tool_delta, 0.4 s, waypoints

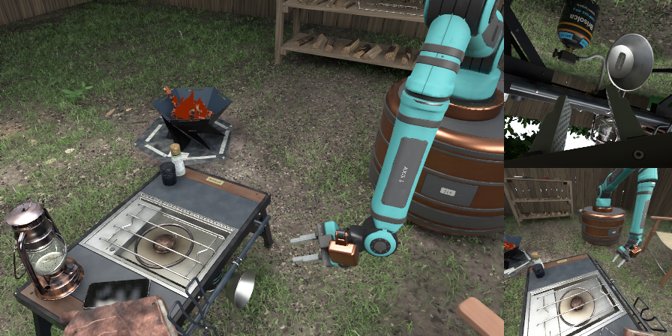R 116 790 680, -90 42 15, 7 47 -88, 40. Camera 1049, -1 60 80, 100 1 0

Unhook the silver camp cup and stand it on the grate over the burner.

R499550553504489500500
